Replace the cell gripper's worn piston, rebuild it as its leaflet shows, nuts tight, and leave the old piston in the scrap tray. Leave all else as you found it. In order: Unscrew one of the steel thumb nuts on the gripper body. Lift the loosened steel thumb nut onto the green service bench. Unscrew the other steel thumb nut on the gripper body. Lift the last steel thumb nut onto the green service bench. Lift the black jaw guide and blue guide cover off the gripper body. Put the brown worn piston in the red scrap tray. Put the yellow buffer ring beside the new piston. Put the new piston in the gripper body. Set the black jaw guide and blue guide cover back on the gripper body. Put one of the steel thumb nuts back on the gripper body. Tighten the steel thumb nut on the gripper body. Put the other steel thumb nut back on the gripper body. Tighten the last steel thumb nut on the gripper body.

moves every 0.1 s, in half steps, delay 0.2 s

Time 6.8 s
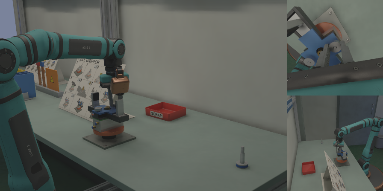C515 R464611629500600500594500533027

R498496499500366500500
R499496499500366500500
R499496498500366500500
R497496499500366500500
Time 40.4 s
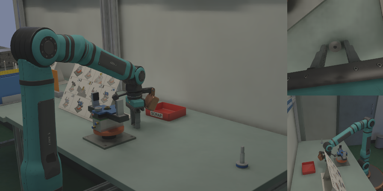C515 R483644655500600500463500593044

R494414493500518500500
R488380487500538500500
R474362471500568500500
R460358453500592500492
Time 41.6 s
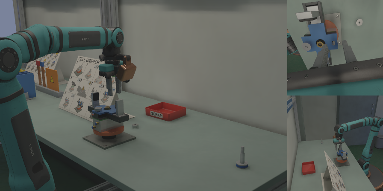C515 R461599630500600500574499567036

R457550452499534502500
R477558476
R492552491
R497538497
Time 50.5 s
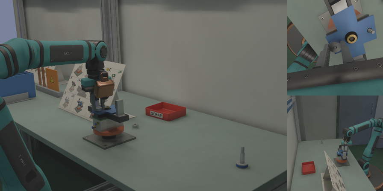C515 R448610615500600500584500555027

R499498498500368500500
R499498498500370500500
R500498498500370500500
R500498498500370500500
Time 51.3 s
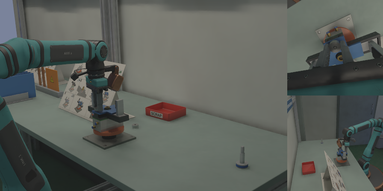C515 R448610615500600500442500581027

R499498498500370500500
R499498498500370500500
R500498498500370500500
R500498498500368500500
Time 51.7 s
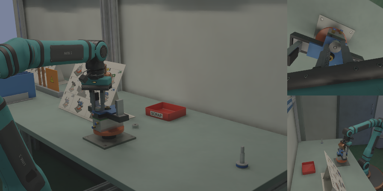C515 R448610615500600500401500514027

R499498498500368500500
R498498499500368500500
R498498499500368500500
R499498498500368500500
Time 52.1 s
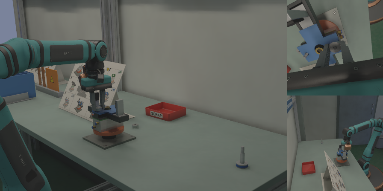C515 R448610615500600500421500439027

R499498498500370500500
R499498498500370500500
R500498498500370500500
R498498498500368500500
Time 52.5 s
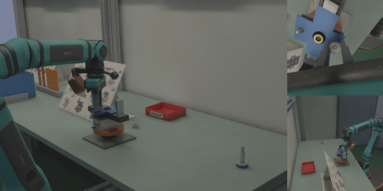C515 R448610615500600500490500401027

R498498499500382500500
R498498499500422500500
hold
R499498499500490500500
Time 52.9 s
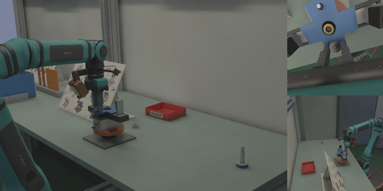C515 R448610615500600500563500423027

hold
hold
R499498499500500500510
R499498499500500500507
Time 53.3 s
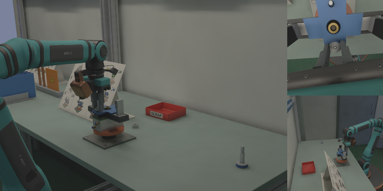C515 R448610615500600500575500434027

hold
hold
R499498499500512500500
R499498499500552500500
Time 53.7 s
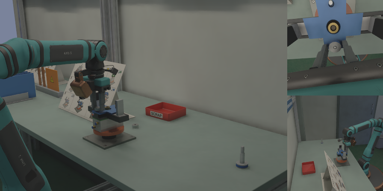C515 R448610615500600500575500434037

R500498500500594500500
R500498500500622500500
R498498499500630500500
R498498499500630500500
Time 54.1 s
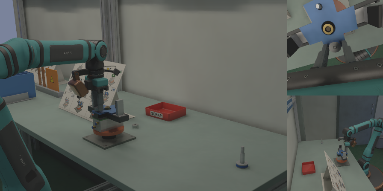C515 R448610615500600500547500412034

R498498498500630500500
R500500500500630500500
R500498498500632500500
R497498499502632499500
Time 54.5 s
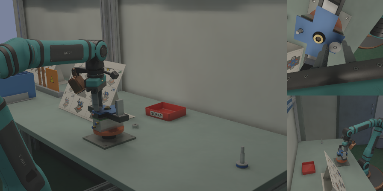C515 R448610615500600500469500405034

R499498498502630499500
R499498499501630499500
R498498499500630500500
R498498499500630500500
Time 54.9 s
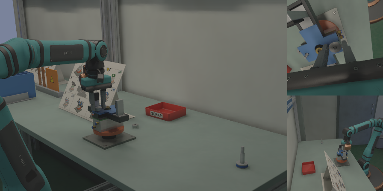C515 R448610615500600500410500456034

R498498500500630500500
R498498500500630500500
R498498499500632500500
R499500498500632500500
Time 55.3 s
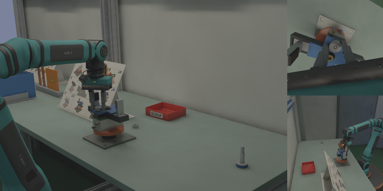C515 R448610615500600500403500525034

R499500498499630498500
R498498499498630499500
R498498499500630500500
R498498499500630500500
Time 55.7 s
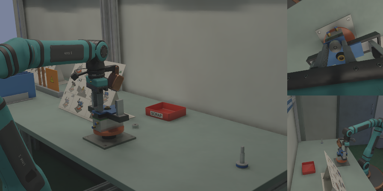C515 R448610615499600500459500591034

R498498500500630500500
R500498500500630498500
R500498500499632498500
R499498498500632500500
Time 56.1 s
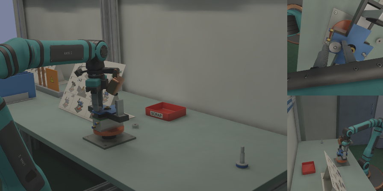C515 R448610615499600500537500593034

R499498498498630501500
R498498499499626502500
R498500499500592500500
R498500499500552500466
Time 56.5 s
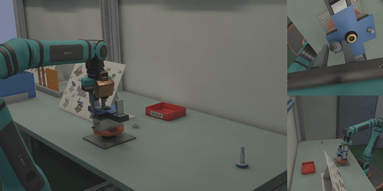C515 R448610615500600500593500537034

hold
hold
hold
R498498500500494500500
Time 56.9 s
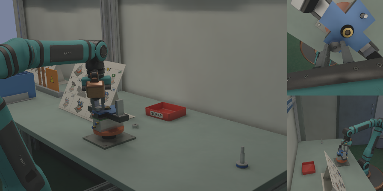C515 R448610615500600500600500506027

R498498500500460500500
R498498500500416500500
R498498500500384500500
R498498499500372500500
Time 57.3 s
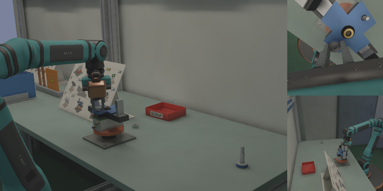C515 R448610615500600500598500519027

R498498499500370500500
R498498499500370500500
R499498498500368500500
R499498498500368500500
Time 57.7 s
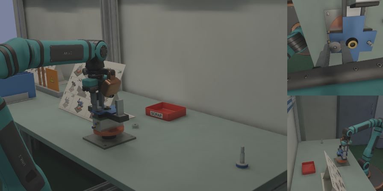C515 R448610615500600500557500582027

R497498499500368500500
R498498498500370500500
R498498498500370500500
R499498497500368500500
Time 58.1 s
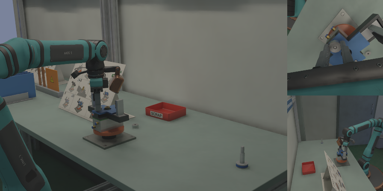C515 R448610615500600500480500598027

R498498499500368500500
R498498499500368500500
R499498498500370500500
R499498498500370500500
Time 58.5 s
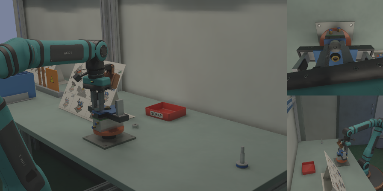C515 R448610615500600500416500554027

R499498498500368500500
R500498498500368500500
R498498498500368500500
R499498497500370500500
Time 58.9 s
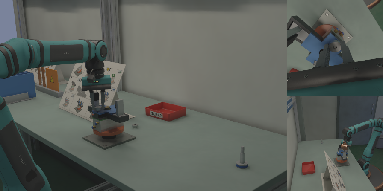C515 R448610615500600500403500476027

R499498497500370500500
R500498497500368500500
R499498498500368500500
R499498498500368500500
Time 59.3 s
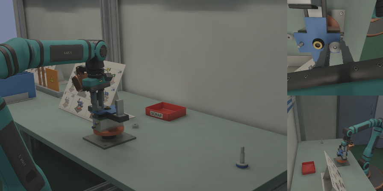C515 R448610615500600500450500414027

R500498498500370500500
R500498498500370500500
R500498498500370500500
R500498500500396500500
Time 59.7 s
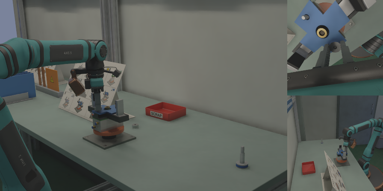C515 R448610615500600500527500404027

R500498500500440500500
R500498500500476500500
hold
hold
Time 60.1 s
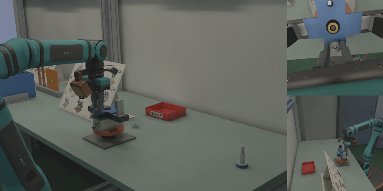C515 R448610615500600500574500433027

R500498500500502500510
R500498500500502500507
hold
R499498499500528500500
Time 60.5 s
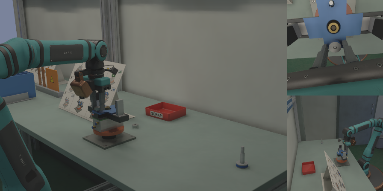C515 R448610615500600500575500434037

R499498499500570500500
R499498499500608500500
R498498499500626500500
R498498499500630500500
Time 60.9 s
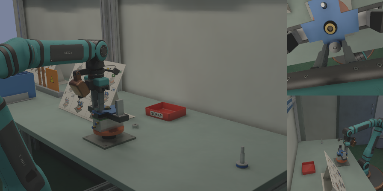C515 R448610615500600500556500417034

R498498499500630500500
R498498498500630500500
R498498498500632500500
R499498498502632499500
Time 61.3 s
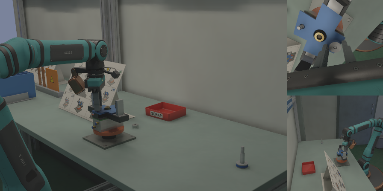C515 R448610615500600500481500402034

R499498498502630499500
R499498498500630500500
R498500499500630500500
R498500499500632500500
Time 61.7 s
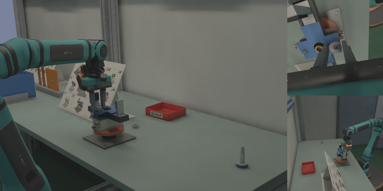C515 R448609615500600500416500446034

R498498499501630498500
R498498500500630498500
R498498500500630500500
R499498498500632500500
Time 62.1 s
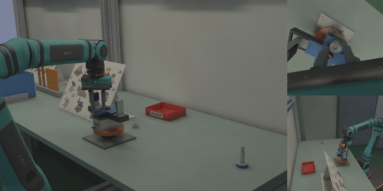C515 R448610615500600500403500523034

R499498498500632500500
R499498499500630500500
R498498499500630500500
R498498499500630500500
